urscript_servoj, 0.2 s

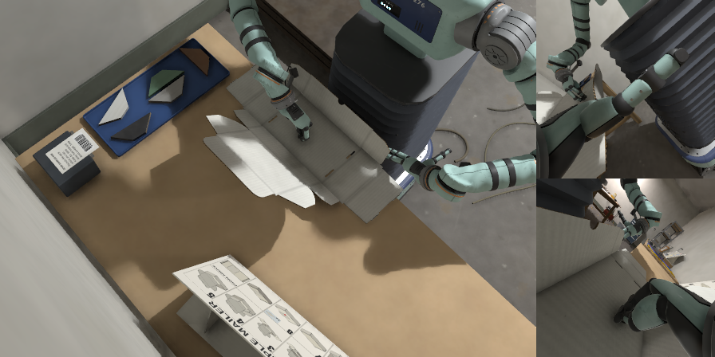R joints 40 45 -56 110 86 -55 -13, 371 -46 812, 2 13 -99, 10 99 13, 0, tips 11 43 101, 16 31 100, 4 41 103. L joints 0 60 -21 121 112 -80 -36, 257 239 799, -13 -5 -99, -1 100 -5, 81, tips 102 -1 27, 23 -121 81, 4 -128 87. Torso joints 257. Base. Camera 978 391 2194, -30 -27 -92, -69 73 1
servoj([0.6952, 0.7900, -0.9841, 1.9285, 1.4952, -0.9615, -0.2317]) # right
rq_move(255) # right
set_thumb([0.011, 0.043, 0.101]) # right
set_index([0.016, 0.031, 0.100]) # right
set_middle([0.004, 0.041, 0.103]) # right
servoj([0.0041, 1.0502, -0.3636, 2.1123, 1.9485, -1.4027, -0.6363]) # left
rq_move(0) # left
set_thumb([0.102, -0.001, 0.027]) # left
set_index([0.023, -0.121, 0.081]) # left
set_middle([0.004, -0.128, 0.087]) # left
set_torso([0.257])
set_base([0.000, 0.000, 0.0000])

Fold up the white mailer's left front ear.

servoj([0.6822, 0.7814, -0.9906, 1.9011, 1.4973, -0.9518, -0.2596]) # right
set_thumb([0.017, 0.072, 0.081]) # right
set_index([0.016, 0.017, 0.090]) # right
set_middle([0.004, 0.029, 0.098]) # right
servoj([0.1599, 1.0405, -0.4133, 2.0233, 2.0263, -1.4630, -0.6145]) # left
set_middle([0.004, -0.131, 0.084]) # left
set_base([0.000, 0.000, 0.0002])
